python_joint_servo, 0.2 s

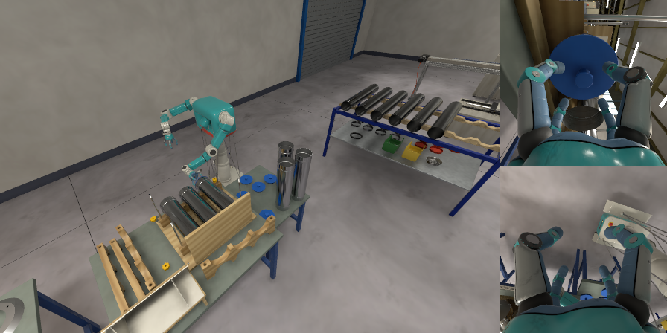R joints 68 39 -61 99 -104 96 99, 452 -137 345, 0 0 -100, -87 49 0, 79, tips 0 -46 123, 47 0 123, 0 46 123, -47 0 123. L joints 38 -1 -6 38 -80 -106 -26, 489 403 250, -3 100 3, -72 -4 70, 74, tips 0 44 123, 44 0 123, 0 -44 123, -44 0 123. Torso joints 431. Base. Camera 987 1697 1464, -49 -59 -64, -74 67 -4
right.servo_j([1.187, 0.685, -1.058, 1.736, -1.807, 1.674, 1.729])
right.gripper.move(0.079)
right.move_thumb(0.000, -0.046, 0.123)
right.move_index(0.047, 0.000, 0.123)
right.move_middle(0.000, 0.046, 0.123)
right.move_ring(-0.047, 0.000, 0.123)
left.servo_j([0.660, -0.010, -0.112, 0.662, -1.399, -1.842, -0.451])
left.gripper.move(0.074)
left.move_thumb(0.000, 0.044, 0.123)
left.move_index(0.044, 0.000, 0.123)
left.move_middle(0.000, -0.044, 0.123)
left.move_ring(-0.044, 0.000, 0.123)
torso.move(0.431)
base.move(0.000, 0.000, 0.000)

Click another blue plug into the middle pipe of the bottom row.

right.servo_j([1.187, 0.682, -1.059, 1.725, -1.807, 1.672, 1.722])
right.move_thumb(0.000, -0.047, 0.123)
left.servo_j([0.673, -0.010, -0.107, 0.636, -1.395, -1.839, -0.439])
left.gripper.move(0.075)
left.move_index(0.043, 0.000, 0.123)
base.move(0.007, 0.000, 0.000)
